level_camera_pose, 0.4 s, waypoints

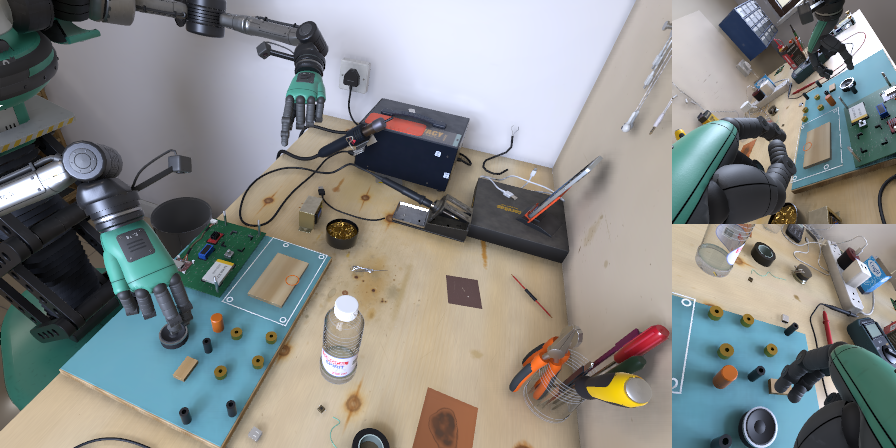R -211 478 365, -1 100 0, 65 0 -76, 53, tips 15 13 124, 24 81 125, 6 80 125, -10 41 65, -22 40 59. L -54 389 733, -1 93 -36, 5 36 93, 0, tips 32 -78 95, 29 -110 121, 6 -41 64, -10 -37 59, -22 -37 54. Base. Camera 558, 5 64 77, 100 -7 0
R447620341499600500565500424053t500500500i500500500m500500500r500500500l500500500 L486597433499593464505536593000t500500500i500500500m500500500r500500500l500500500 B500500500

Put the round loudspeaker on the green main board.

R447625339500600499563500422053i501500501r500499500l500499501 Lt500500499l500500501
